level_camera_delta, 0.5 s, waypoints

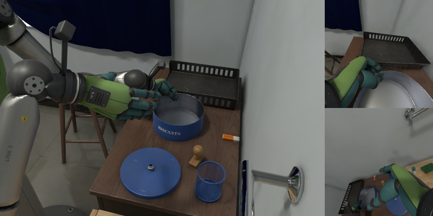R -62 346 507, 34 42 84, 86 22 -46, 96, tips 15 -12 123, 21 106 124, 4 106 125, -13 107 122, -28 104 102. L 57 663 889, 68 72 -10, -3 -12 -99, 0, tips 17 -43 122, 25 -55 124, 3 -56 124, -13 -55 121, -28 -56 109. Camera 1548, 1 63 78, 100 -1 0

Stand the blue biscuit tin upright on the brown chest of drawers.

R500500500 L500490500500500500500t500501500i500498500m500499500r500499500l500497500
